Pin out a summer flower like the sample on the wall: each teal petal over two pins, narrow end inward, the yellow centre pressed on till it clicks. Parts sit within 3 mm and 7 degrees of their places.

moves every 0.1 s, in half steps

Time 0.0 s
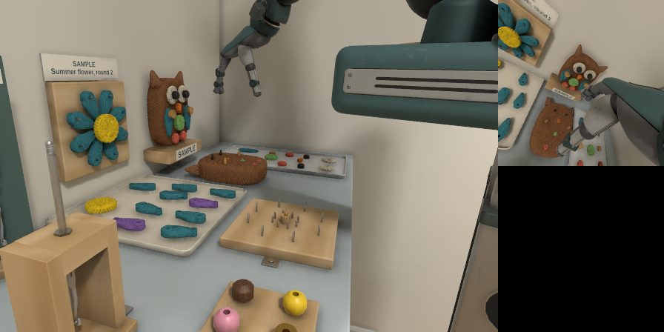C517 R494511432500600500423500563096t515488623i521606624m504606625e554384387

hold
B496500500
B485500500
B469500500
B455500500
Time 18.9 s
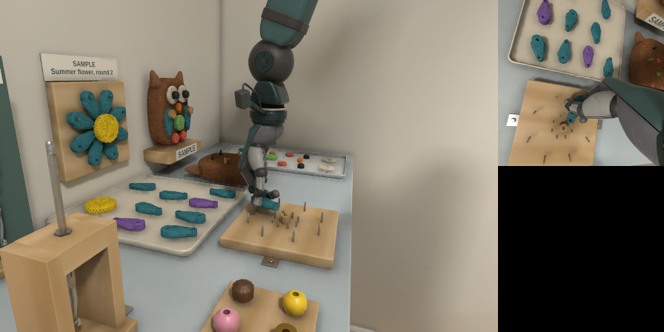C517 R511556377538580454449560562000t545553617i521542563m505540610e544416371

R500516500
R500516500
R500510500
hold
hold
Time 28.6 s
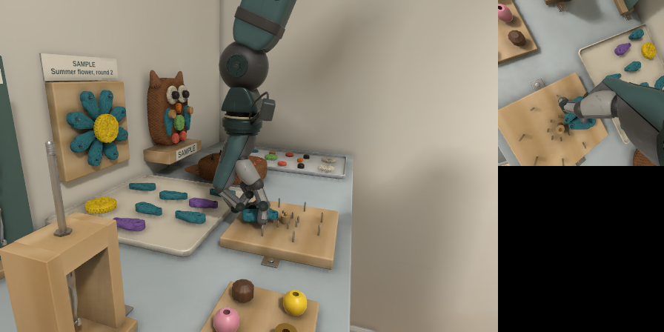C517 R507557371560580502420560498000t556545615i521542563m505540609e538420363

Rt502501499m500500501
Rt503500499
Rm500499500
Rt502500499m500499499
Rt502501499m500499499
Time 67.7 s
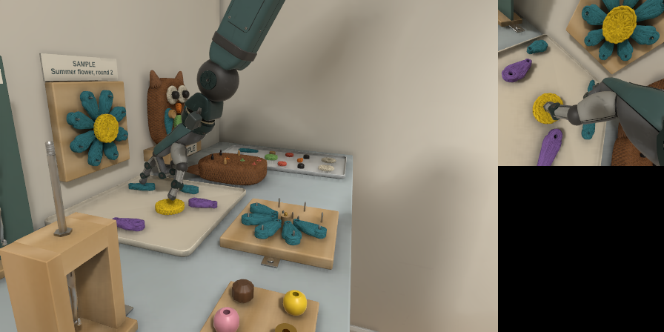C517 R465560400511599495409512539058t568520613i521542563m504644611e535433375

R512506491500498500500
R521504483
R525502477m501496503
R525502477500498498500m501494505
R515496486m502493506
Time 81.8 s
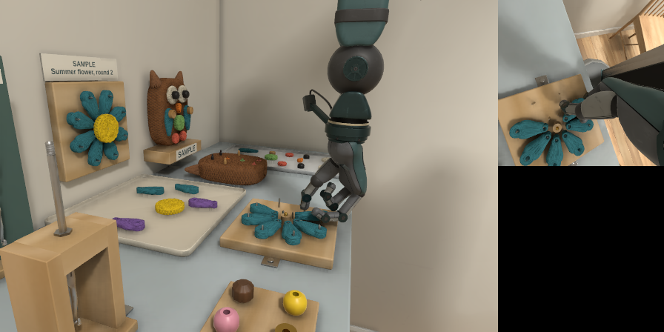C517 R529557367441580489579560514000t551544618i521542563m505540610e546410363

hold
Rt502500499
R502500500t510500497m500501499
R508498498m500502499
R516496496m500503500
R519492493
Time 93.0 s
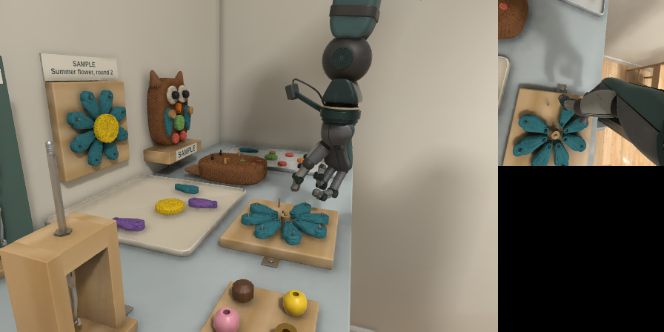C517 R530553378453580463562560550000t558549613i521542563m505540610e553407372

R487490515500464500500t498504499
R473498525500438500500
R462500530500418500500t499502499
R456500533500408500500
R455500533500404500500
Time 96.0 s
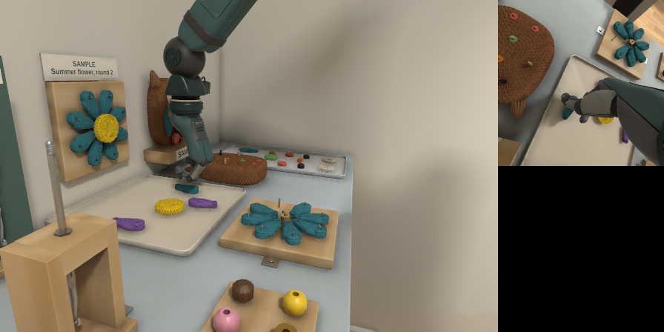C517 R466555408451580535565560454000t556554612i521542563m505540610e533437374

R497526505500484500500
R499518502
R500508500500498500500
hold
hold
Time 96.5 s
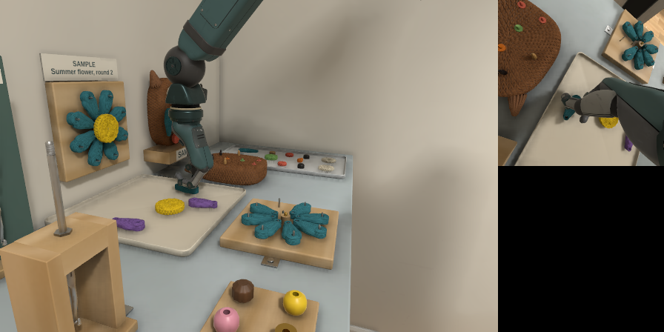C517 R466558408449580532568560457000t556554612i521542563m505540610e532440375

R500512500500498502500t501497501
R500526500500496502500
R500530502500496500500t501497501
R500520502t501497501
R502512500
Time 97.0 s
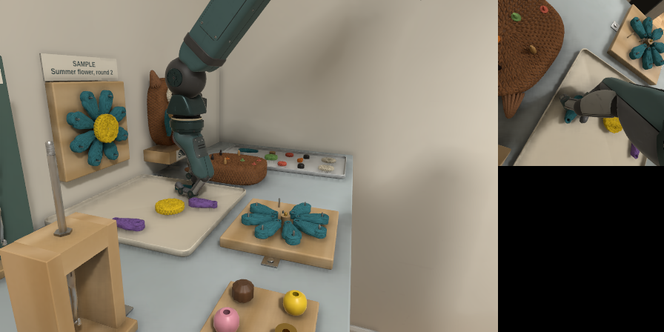C517 R466563408448580531568560459000t558550613i521542563m505540610e531444376

Rt501498500
R500500500t500498500
Rt500499500
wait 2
Rt493506500
hold
Rt494505500
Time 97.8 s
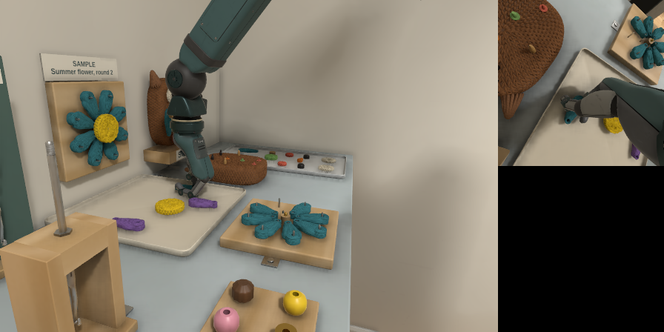C517 R466563408448580531568560459000t555551614i521542563m505540610e531444376

Rt494503501
Rt494503501
Rt494503501
Rt494502501
Rt494501501
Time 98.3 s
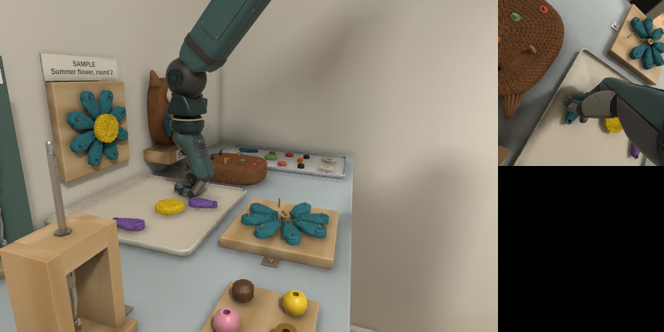C517 R466563409448580531568560459000t548554615i521542563m505540610e531444376

Rt495499501m500499499
Rt496499501
Rt496499501m500498499
Rt496501500
Rt496503500
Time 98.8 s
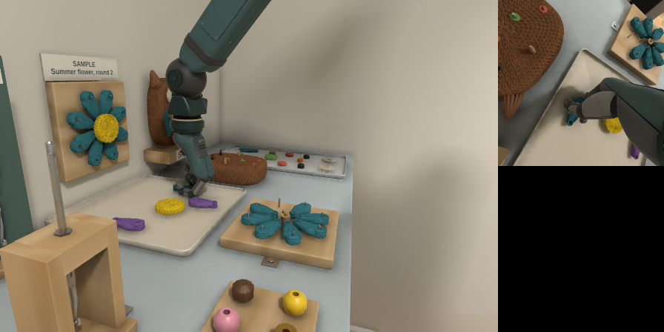C517 R466563408448580531568560459000t545551616i521542563m505539609e531444376

R500494500t496506499m500499500
R500484500t496507498
R500470500
R500460500500502500500m500500499
R505456495500518500500m500501499
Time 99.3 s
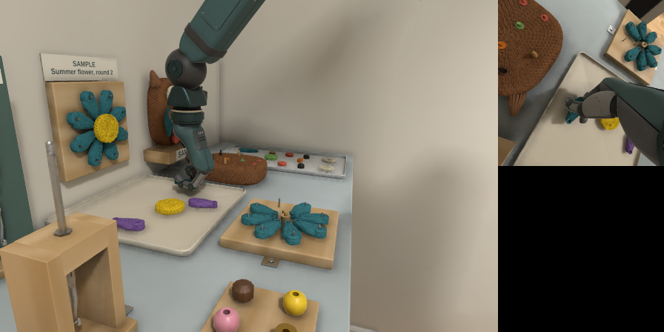C517 R466558408448580531568560458000t545556615i521542563m505540610e532440375

R514460489500538500500
R521474483500564500500
R527490477500584500500m500499500
R529500477500594500500
R530500478500598500500
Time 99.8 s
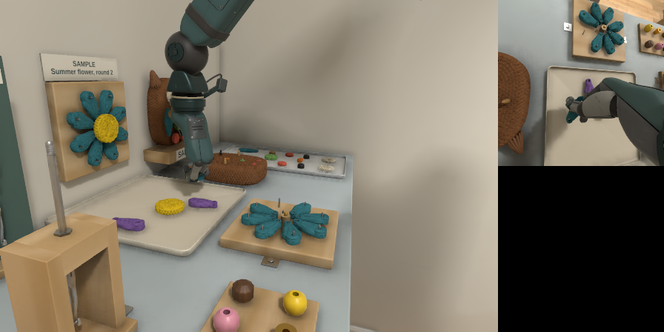C517 R472552405474580554534561428000t545556615i521542563m505541610e534433372

R532500480500598500500
R533500482500600500500
R533500484500602498500
R536500485500602498500
R538500485500602500500
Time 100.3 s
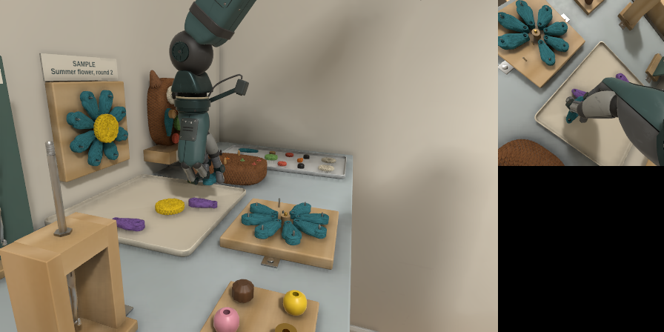C517 R482552400526580555466560428000t545556615i521542563m505541610e534431372

R538500487500604500500
R540500486500606500500
R542500486500606500500
R544498485500606500500
R546498485500606500500
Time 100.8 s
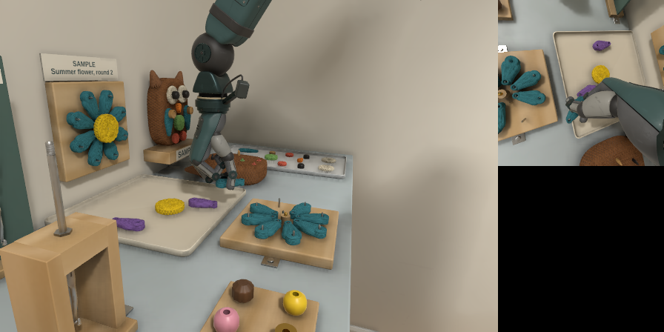C517 R493552396557580518424560476000t545556614i521542563m505541610e538426374

R548500485500606500500
R550502484500608500500
R551500482500608500500
R550498478500606500500
R550500476500604500500
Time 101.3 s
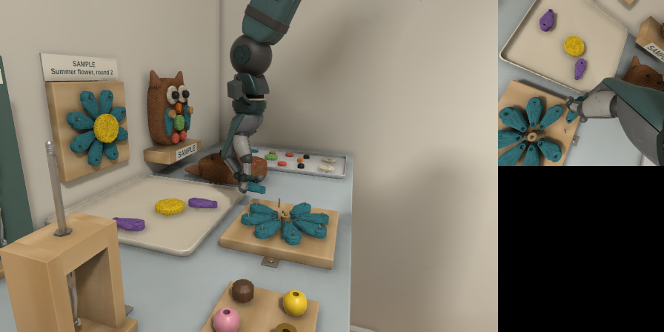C517 R506552389544580460441560554000t545556614i521542563m505541610e544418376

R552500475500602500500
R551500473500602500500
R549502472500598500500
R540506476500580498500
R529508483500558498500
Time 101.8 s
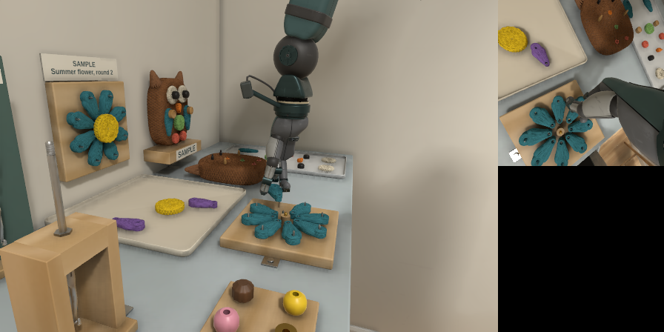C517 R517553381499580440501560580000t545556614i521542563m505541610e549411374

R514504490500532500500
R505502497500512500500
hold
R498500500
R498500500500498500500
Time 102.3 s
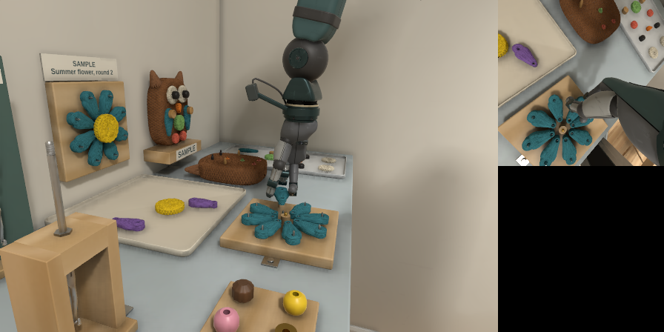C517 R518554380491580441512560579000t545556614i521542563m505541610e550411374

R500500498500492500500
R500502498500484500500
R499504496500480500500
R499504496500480500500
R500506498500486500500
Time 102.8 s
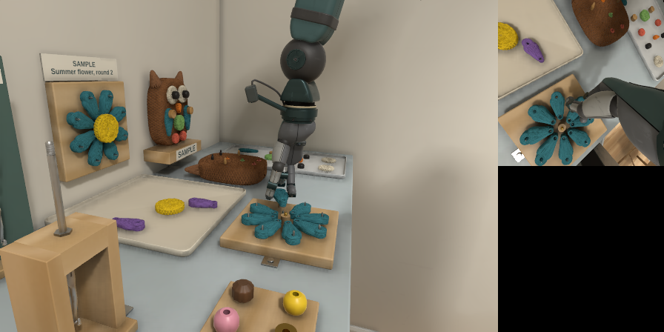C517 R518554379498580440502560580000t545556614i521542563m505541610e549412374

R500510500
R500512500
R500512500
R500508500
R500506500
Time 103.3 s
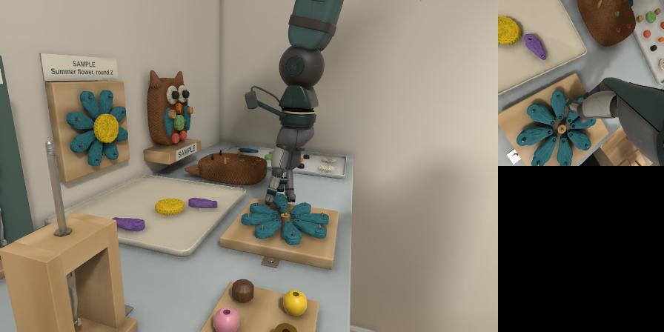C517 R518557379500580440500560580000t545556614i521542563m505541610e547414375

R500504500
hold
hold
hold
Rt504492503m500498499
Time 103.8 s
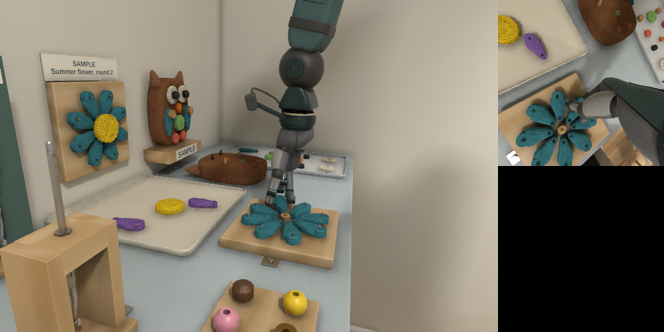C517 R518557379500580440500560580000t545556614i521542563m505541610e547414375

Rt503492503m500497498
hold
Rt502491503
Rt501491503
Rt501491504m500501500
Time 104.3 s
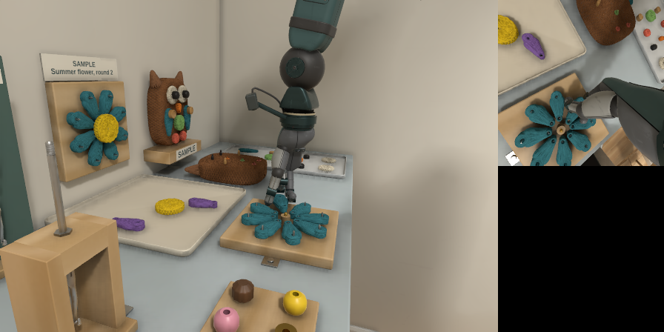C517 R519557380499580440501560580000t547553615i521542563m505539609e547414375

Rm500501501
Rm500502501
Rm500502502
hold
hold
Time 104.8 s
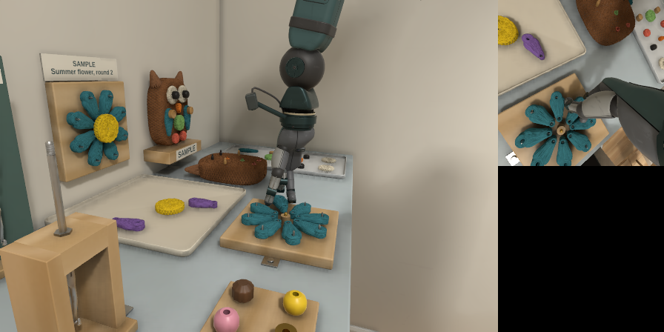C517 R519557380499580440501560580000t546553616i521542563m505542611e547414375

Rm500499499
R500500498t516481502m500497497
R501500504t521470501m499496496
R502498510t522463500m498496496
R499494513t524460497m499499499
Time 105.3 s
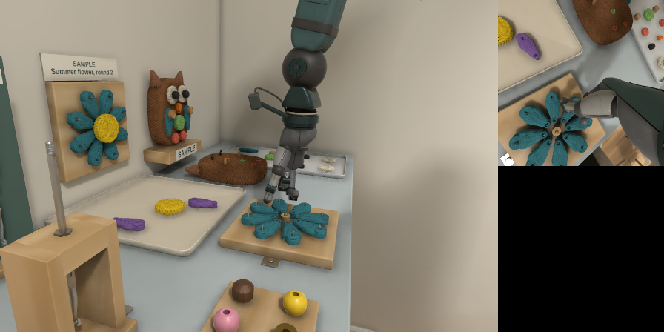C517 R520557381499580440502560580000t554546616i521542563m504538607e548414376

R497488513t526463493m501501502
R506478515t502511497m501502502
R502466516500496500500t488529501m501502502
R476452512500478500500t484531502
R448446508500456500500t487522498
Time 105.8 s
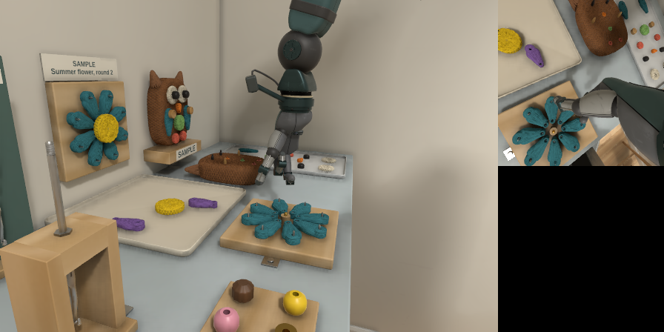C517 R517549385505580440493560580000t562543615i521542563m505540609e552410376

R432460508500444500500t493513497
R434482509500446500500
R458498506500466500500t498503499
R484502502500486500500
hold
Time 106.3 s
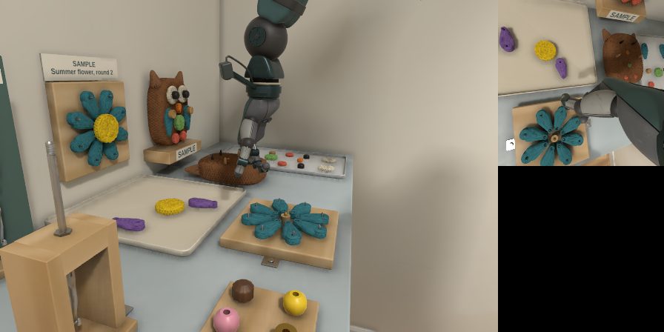C517 R507545386524580445469560573000t556553612i521542563m505540610e549411374

hold
R492500500501496504500t490491506i500495511m499518511
R482500500504490507500t462461513i500504542m499540515
R471498499507484511500t463454511i501542559m499545512
R463498499508478515500i500546546m500531505
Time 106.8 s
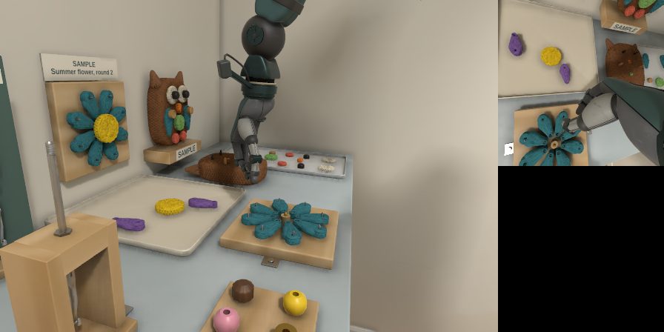C517 R503545386523583449459556572040t523515625i521559618m504580625e549411373

R458500498510476516500i500542519
R458500498510476516500t495494499
R458500498510476516500
R458500498512476516500
R458500498512476516500
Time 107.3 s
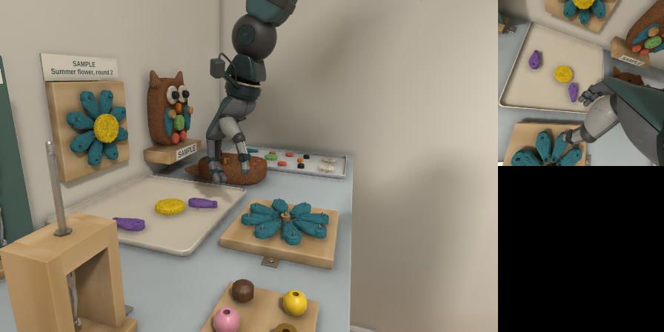C517 R493545386522589461439544566068t515505624i521588626m504588625e547412370

R460500497511476514500
R460500497511476514500
R458500498512478516500
R458498498514478515500
R460500497514478515500
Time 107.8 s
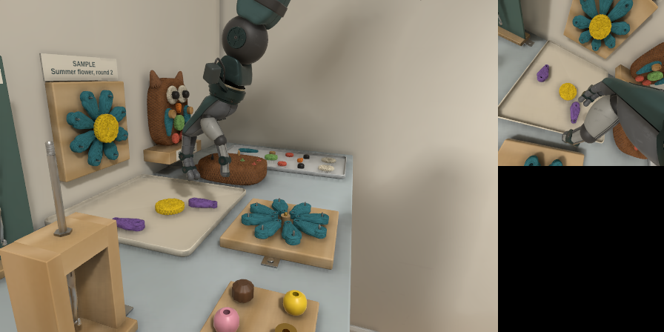C517 R481545386516596476420527554068t515505624i521588626m504588625e544414368

R460500497514478515500
R460500497514478515500
R460500497514478515500
R460500497515480513500
R460502497515480513500
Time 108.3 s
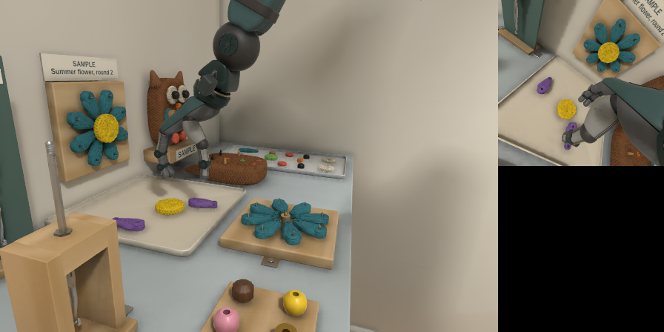C517 R471546386507599491409510540068t515505624i521588626m504588625e541417367

R460504497515482513500
R470516497513486511500
R481530498508490508500
R487540499505494505500
R494540499
